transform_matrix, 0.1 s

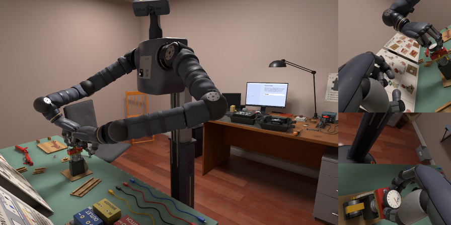R 489 -56 1016, 0 0 -100, -89 45 0, 33, tips 15 22 124, 23 69 125, 7 70 125, -10 40 62, -21 40 56. L 497 184 1073, 28 -49 -82, -41 71 -57, 11, tips 18 -28 106, 18 -66 108, 7 -43 75, -10 -40 66, -21 -39 60. Base. Camera 637 978 1383, -54 -81 -23, -83 56 -2
right matrix: -0.454 -0.891 0.002 0.489 -0.891 0.454 0.002 -0.056 -0.003 -0.001 -1.000 1.016; gripper: 0.033; thumb: 0.015 0.022 0.124; index: 0.023 0.069 0.125; middle: 0.007 0.070 0.125; ring: -0.010 0.040 0.062; little: -0.021 0.040 0.056
left matrix: -0.867 -0.411 0.284 0.497 -0.499 0.712 -0.493 0.184 0.001 -0.569 -0.822 1.073; gripper: 0.011; thumb: 0.018 -0.028 0.106; index: 0.018 -0.066 0.108; middle: 0.007 -0.043 0.075; ring: -0.010 -0.040 0.066; little: -0.021 -0.039 0.060
base: 0.000 0.000 0.000

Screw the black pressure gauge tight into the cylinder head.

right matrix: -0.743 -0.669 0.003 0.489 -0.669 0.743 0.001 -0.055 -0.003 -0.001 -1.000 1.016; gripper: 0.018; thumb: 0.017 0.035 0.122; index: 0.023 0.064 0.124; middle: 0.006 0.063 0.123; ring: -0.010 0.040 0.059; little: -0.021 0.040 0.054
left matrix: -0.867 -0.411 0.284 0.497 -0.499 0.713 -0.493 0.183 0.000 -0.569 -0.822 1.073; index: 0.018 -0.065 0.108; middle: 0.007 -0.043 0.074; ring: -0.010 -0.040 0.065
